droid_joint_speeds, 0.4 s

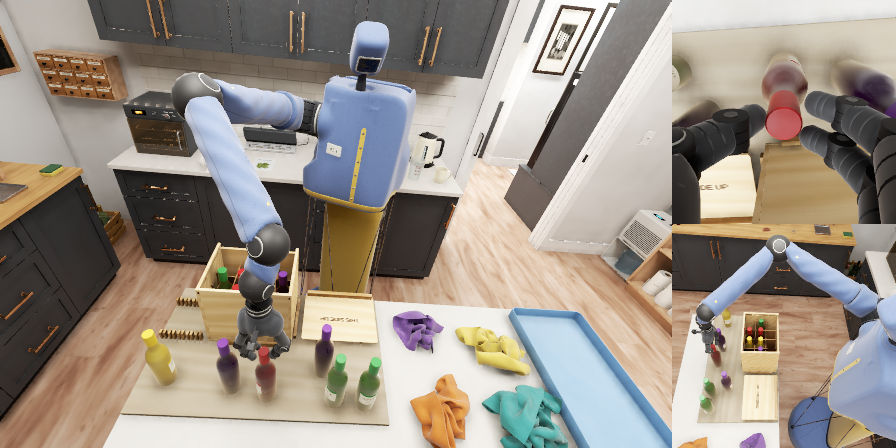R joints 111 6 -127 81 -58 25 -117, 868 36 246, -1 0 -100, 22 -98 -1, 28, tips 0 -25 177, 15 25 178, -15 24 178. Torso joints 856. Base. Camera 1250 305 1016, -77 -22 -59, -34 94 9

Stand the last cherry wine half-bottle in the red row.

[-0.02, -0.01, -0.01, 0.00, 0.01, -0.03, 0.01, 0.87, 0.000, -0.007, 0.000, 0.000, -0.012, 0.000, 0.000, -0.013, 0.000, 0.000, 0.000, 0.000, 0.000]
